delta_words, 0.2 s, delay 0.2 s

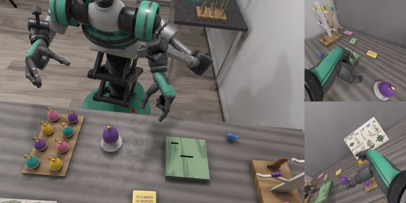R -297 500 516, 78 33 -53, -56 -2 -83, 96, tips 15 -12 123, 21 106 124, 4 106 125, -13 107 122, -28 104 102. L 51 560 411, -37 82 -44, -77 0 64, 43, tips 15 -6 124, 15 -85 125, 7 -43 74, -10 -41 65, -21 -39 59. Camera 750, 7 77 63, 100 -9 0

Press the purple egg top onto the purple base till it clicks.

R right 0 L right 22 down 1 away 4 ccw 2 close 2t500497500i500500501m500500499r500501501l501500499
